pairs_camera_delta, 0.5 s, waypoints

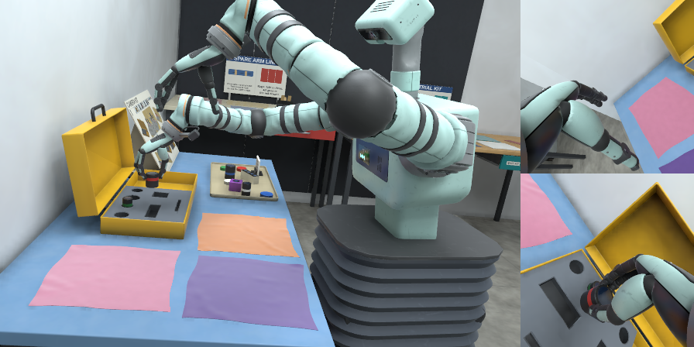R -289 4 1160, -9 96 27, -95 0 -32, 26, tips 13 18 104, 18 57 105, 4 57 106. L -130 -120 790, -10 96 27, 98 5 19, 81, tips 13 10 103, 18 -89 104, 3 -90 105. Base. Camera 488, 11 -96 -28

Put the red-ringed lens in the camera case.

R: position x=-54 y=+29 z=-64 rotation rx=+0.2 ry=+1.0 rz=+1.2 grip=-15 thumb thumb_x=+2 thumb_y=+20 thumb_z=-6 index index_x=-1 index_y=-13 index_z=-4 middle middle_x=+0 middle_y=-7 middle_z=-2 | L: position x=+0 y=+0 z=-1 rotation rx=+0.0 ry=+0.0 rz=+0.1 | base forward=+0 left=+0 turn_left=+0.0
